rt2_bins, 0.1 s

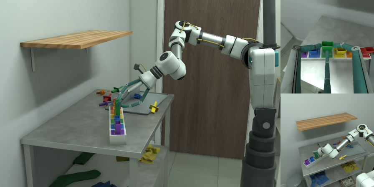R 666 197 129, 71 21 -67, -6 -93 -36, 30, tips 0 -27 199, 24 15 199, -8 5 195. Base. Camera 292 1532 567, 20 -94 -27, -98 -21 1

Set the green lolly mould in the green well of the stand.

0 128 128 128 128 128 128 233 128 128 128 128 128 128 128 128 128 128 128 128
